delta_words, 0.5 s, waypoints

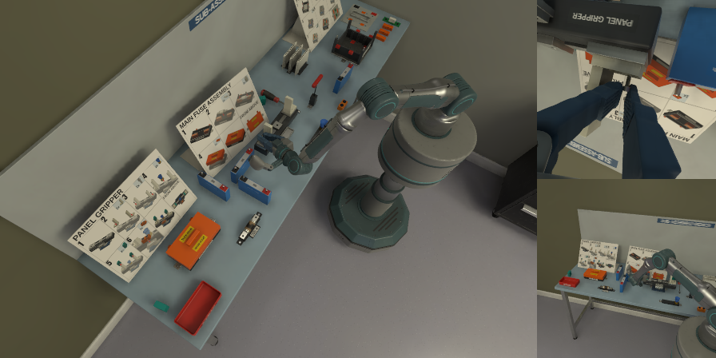R 35 1203 846, -61 31 73, -77 -1 -64, 8. Base. Camera 1334, 5 88 47, 100 -6 0

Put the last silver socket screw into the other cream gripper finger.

R down 11 away 1 close 8 B500500500
